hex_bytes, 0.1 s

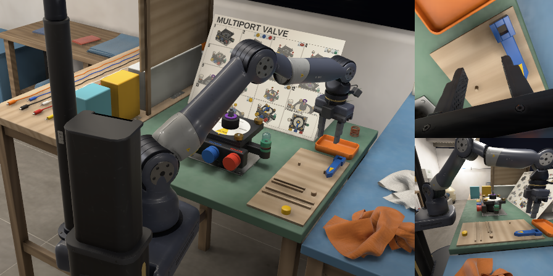R 412 771 1458, -1 100 0, 73 1 -69, 47. Base. Camera 870, 2 48 88, 100 -4 0

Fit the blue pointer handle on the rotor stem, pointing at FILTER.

84689284780380D740923800800800
